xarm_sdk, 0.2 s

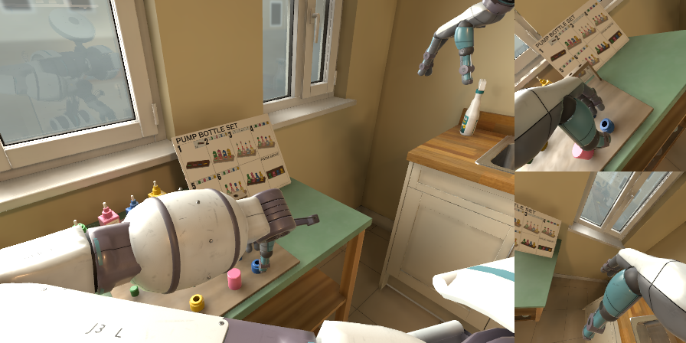R 706 -281 1320, 0 0 -100, 100 0 0, 119, tips 21 -14 152, 30 130 154, 6 130 155. L 595 268 910, 4 1 -100, -99 -11 -4, 52, tips 21 -22 153, 34 -94 155, 9 -94 154. Base. Camera 36 400 1455, 86 -21 -46, -24 -97 -2
right.set_servo_cartesian([705.8, -281.1, 1319.8, -179.9, 0.1, 90.1])
right.set_gripper_position(850)
right.move_thumb(21.3, -13.6, 151.9)
right.move_index(30.0, 129.6, 153.6)
right.move_middle(5.7, 130.3, 154.5)
left.set_servo_cartesian([595.5, 268.2, 909.6, -177.5, 0.4, -83.9])
left.set_gripper_position(372)
left.move_thumb(21.4, -21.6, 153.2)
left.move_index(33.8, -93.9, 154.8)
left.move_middle(9.1, -94.3, 154.1)
base.move(0.0, 0.0, 0.0)

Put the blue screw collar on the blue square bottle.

right.set_servo_cartesian([705.8, -280.9, 1319.9, -179.9, 0.0, 90.1])
left.set_servo_cartesian([595.9, 269.0, 900.7, -177.5, 0.4, -83.9])
left.set_gripper_position(316)
left.move_thumb(21.4, -26.6, 153.2)
left.move_index(33.8, -87.9, 154.8)
left.move_middle(9.1, -90.3, 154.1)
base.move(0.0, 0.1, 0.0)
